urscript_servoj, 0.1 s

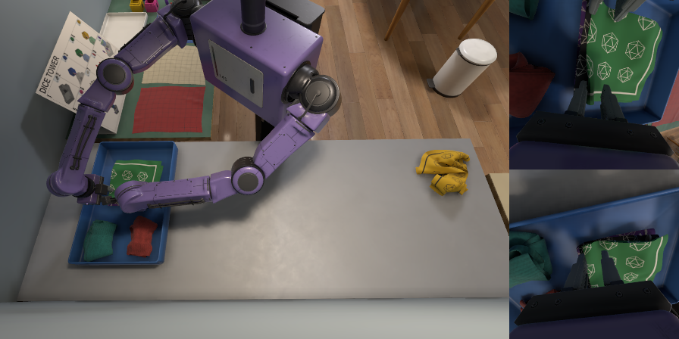R joints 87 9 52 33 -32 -91 -84, 635 -206 839, -14 -7 -99, -75 -64 15, 28. L joints 56 -5 122 49 37 93 -36, 553 -105 838, -9 -41 -91, -75 -57 34, 28. Torso joints 778. Base. Camera 534 418 1757, -31 -28 -91, -64 77 -1
servoj([1.5146, 0.1571, 0.9121, 0.5785, -0.5661, -1.5907, -1.4656]) # right
rq_move(179) # right
servoj([0.9816, -0.0838, 2.1340, 0.8594, 0.6372, 1.6220, -0.6278]) # left
rq_move(179) # left
set_torso([0.778])
set_base([0.000, 0.000, 0.0000])

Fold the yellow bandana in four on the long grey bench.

servoj([1.5237, 0.1650, 0.9121, 0.5998, -0.5787, -1.5550, -1.4718]) # right
rq_move(170) # right
servoj([0.9851, -0.0752, 2.1229, 0.8744, 0.6237, 1.6198, -0.6174]) # left
rq_move(170) # left
